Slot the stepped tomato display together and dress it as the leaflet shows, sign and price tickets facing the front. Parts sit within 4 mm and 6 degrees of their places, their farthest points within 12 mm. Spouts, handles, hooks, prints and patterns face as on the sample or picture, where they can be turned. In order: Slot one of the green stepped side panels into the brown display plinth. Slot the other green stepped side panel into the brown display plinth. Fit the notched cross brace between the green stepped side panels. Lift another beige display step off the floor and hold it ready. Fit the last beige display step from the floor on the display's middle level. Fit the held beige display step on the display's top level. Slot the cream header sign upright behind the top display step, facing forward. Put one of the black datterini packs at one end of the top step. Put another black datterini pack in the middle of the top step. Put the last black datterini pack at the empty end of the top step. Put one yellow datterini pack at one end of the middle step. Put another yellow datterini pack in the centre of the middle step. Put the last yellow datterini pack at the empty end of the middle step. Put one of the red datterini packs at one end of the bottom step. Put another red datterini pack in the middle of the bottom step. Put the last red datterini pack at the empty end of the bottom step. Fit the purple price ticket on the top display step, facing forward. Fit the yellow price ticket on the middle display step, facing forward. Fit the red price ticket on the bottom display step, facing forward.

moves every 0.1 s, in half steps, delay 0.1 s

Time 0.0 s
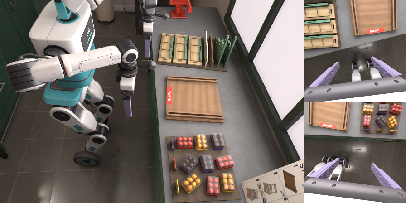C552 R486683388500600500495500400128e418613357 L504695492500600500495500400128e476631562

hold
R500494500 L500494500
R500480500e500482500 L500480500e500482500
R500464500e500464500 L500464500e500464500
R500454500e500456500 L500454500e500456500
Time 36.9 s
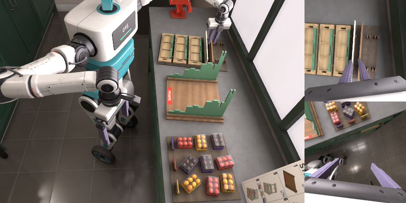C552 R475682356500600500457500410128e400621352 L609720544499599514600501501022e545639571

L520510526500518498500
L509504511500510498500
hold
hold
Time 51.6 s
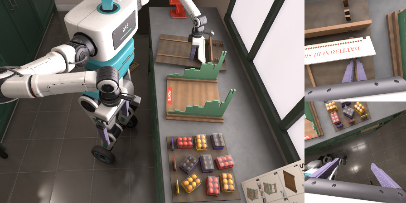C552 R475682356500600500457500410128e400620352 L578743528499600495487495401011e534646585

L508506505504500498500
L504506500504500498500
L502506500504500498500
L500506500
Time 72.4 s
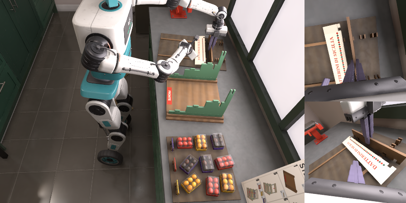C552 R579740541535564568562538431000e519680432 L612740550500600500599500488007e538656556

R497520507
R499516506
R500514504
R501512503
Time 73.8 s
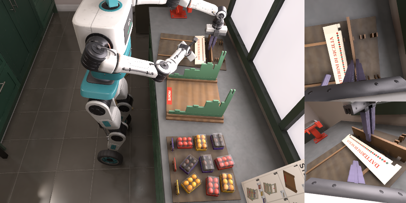C552 R579743543535564569562539432000e518681434 L611740551500600500599500489007e538655558

L501480492
hold
hold
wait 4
R502520496e499498508
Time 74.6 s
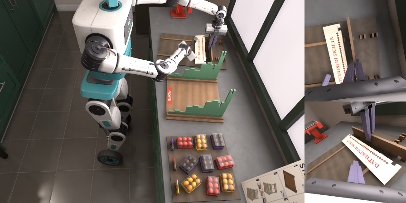C552 R579743543535563569562539432000e518681434 L611739551501600500599499488007e538655558

R500524496e499498508
R500526496
R501526494 L501480492
R501528494 L501476492
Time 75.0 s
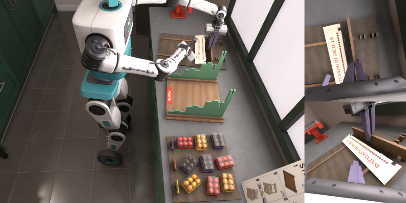C552 R579743543536563569562539432000e518680434 L611739551501600500599499488007e538655558

L501474492
L501472492
hold
L501474492
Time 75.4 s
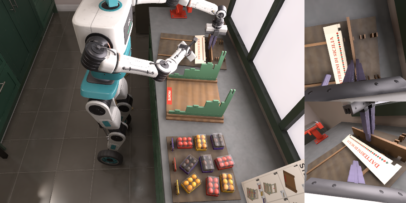C552 R579742543536562569563539433000e518680434 L611739551501600501599499488007e538654558

hold
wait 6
R501532494
R501534494e496502514
hold
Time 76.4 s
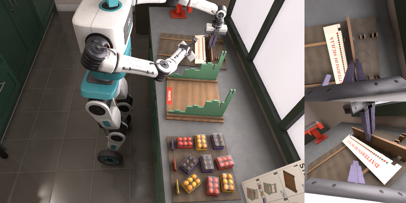C552 R579743544536562570563539433000e519680434 L611739551501600501599499488008e538654558

hold
R500532491 L501474492
hold
hold
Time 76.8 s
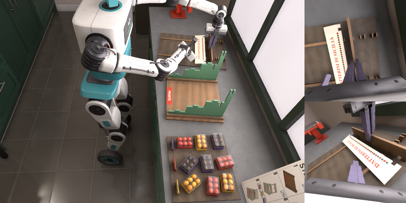C552 R579743544536562570563539433000e519680434 L611738551501600501599499488007e538654558

R499530493 L501478492
R501528494 L501482494
R501524494 L501486494
R500518496 L501488494
R500514496 L500492496
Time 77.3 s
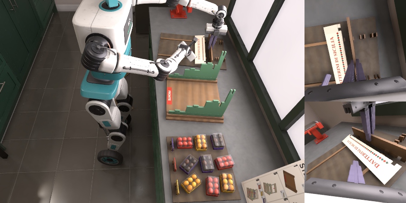C552 R579743544536563569563539432000e519680434 L611739551501600501599500488007e538655557

R499508497 L500496496
R501506498 L501498498
R501504498 L501502498
hold
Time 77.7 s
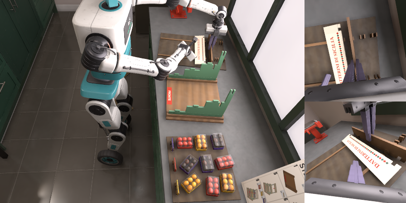C552 R578743544535564568562539432000e519679435 L611739551500600501599500488007e538655557

hold
hold
hold
hold
L501502498498500499513
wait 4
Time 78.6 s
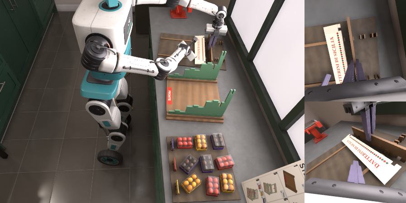C552 R578743544535564568562539432000e519679435 L611740550500600501599500488020e538655557

hold
hold
hold
L500498491
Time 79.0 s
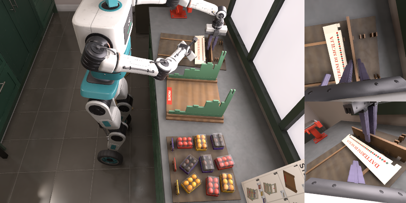C552 R578743544535564568562539432000e519679435 L611740551501600500599499488020e538655557

L498494480
L495490461
L494490445497500501500
L493492431496500500500
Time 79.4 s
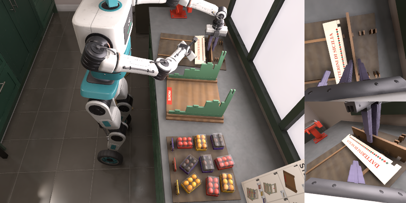C552 R578743544535564568562538432000e519679435 L611738544501600500599499488020e538653557

L492496424495500502500
L492500424495500502500
L491502426495500502500
L493502431496500500500
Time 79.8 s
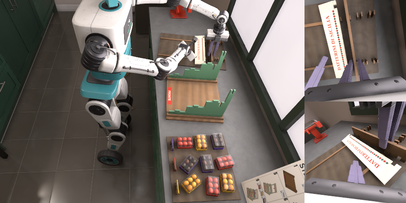C552 R578743544535564568562539432000e519679435 L609737528500600496599500488020e540653552

L494502439496500500500
L496506459496500500500
L499510478
L499516493
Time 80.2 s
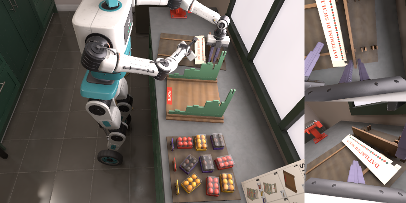C552 R578743544535564568562539432000e519679435 L607738516499600494599500489020e540654548

L501522498
L502520501
L500514500
hold
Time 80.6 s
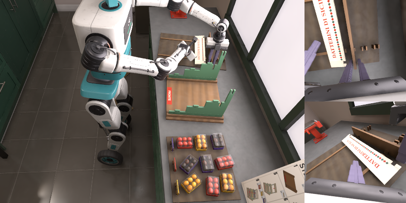C552 R579743544535564568562539432000e519679435 L607742516499600493599500488020e540656547

hold
L502500501500500500480
hold
hold
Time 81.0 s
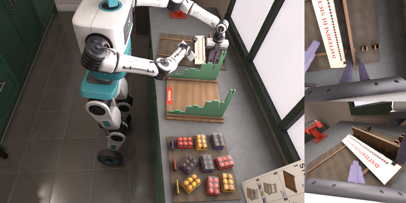C552 R578743544535564568562539432000e519679435 L608743516499600493599500488020e540656547

hold
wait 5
R499506497
R499508497 L500498500
R500512496 L500496500
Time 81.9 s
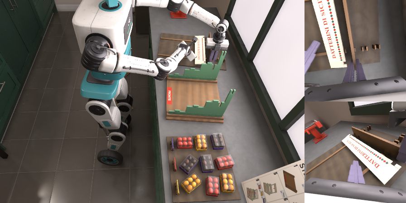C552 R579743544536564568562539432000e519679435 L607743516499600493599500488008e540656547

R500514496 L500492500
R501516494 L500488500
R501518494 L500482500
R501520494 L500478500
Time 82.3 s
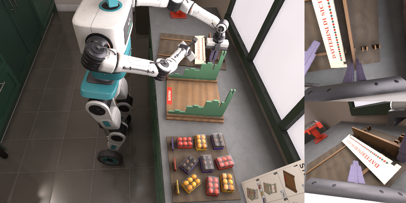C552 R578743544536563569562539432000e519680434 L607742516499600493599500488008e540656547

L503476499
L501478498
L501478498
hold
